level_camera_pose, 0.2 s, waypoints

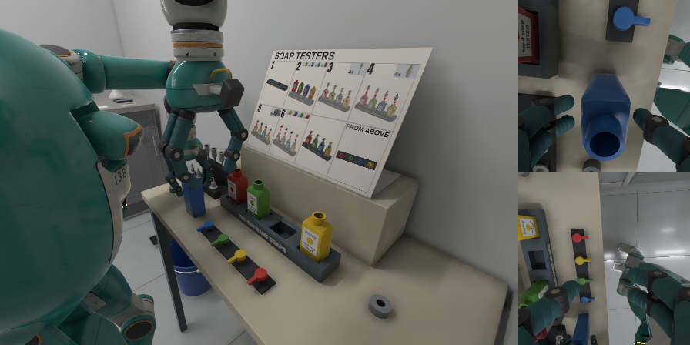R -72 152 318, -1 100 0, -76 -1 -65, 49, tips 0 -33 145, 12 32 147, -12 32 146. L -191 338 594, 0 100 0, -72 0 -70, 60, tips 0 39 145, 12 -38 146, -12 -38 146. Base. Camera 427, 0 44 90, 100 0 0
R482538330499600500424499435049t500500500i500500500m500500500 L452585398500600500428500430060t500500500i500500500m500500500 B500500500

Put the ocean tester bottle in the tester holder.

L452585398500600500428500430052t500496500i500504500m500505500
